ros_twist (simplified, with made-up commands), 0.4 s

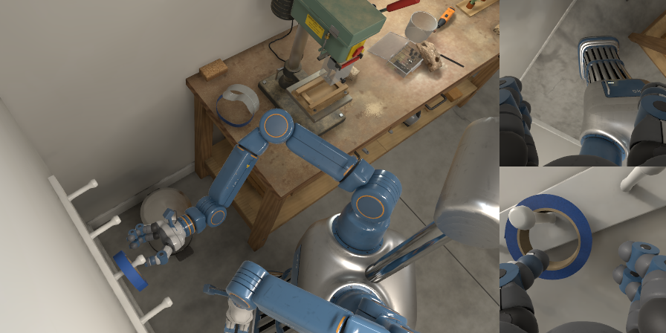R 628 60 316, 71 70 13, 68 -61 -42, 68, tips 0 -46 116, 15 45 117, -15 45 118. L 357 169 388, 0 0 -100, 0 -100 0, 115, tips 0 72 116, 15 -71 117, -15 -71 117. Camera 422 357 1433, -3 -47 -88, -98 -15 11

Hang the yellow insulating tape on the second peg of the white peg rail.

right_twist: {linear: {x: -0.137, y: -0.177, z: -0.041}, angular: {x: -0.22, y: 0.07, z: 0.09}}
right_gripper: {position: 0.069}
right_thumb: {thumb_x: 0.000, thumb_y: 0.000, thumb_z: 0.000}
right_index: {index_x: 0.000, index_y: 0.000, index_z: 0.000}
right_middle: {middle_x: 0.000, middle_y: 0.000, middle_z: 0.000}
left_twist: {linear: {x: 0.000, y: 0.000, z: 0.000}, angular: {x: 0.00, y: 0.00, z: 0.00}}
left_gripper: {position: 0.115}
left_thumb: {thumb_x: 0.000, thumb_y: 0.000, thumb_z: 0.000}
left_index: {index_x: 0.000, index_y: 0.000, index_z: 0.000}
left_middle: {middle_x: 0.000, middle_y: 0.000, middle_z: 0.000}
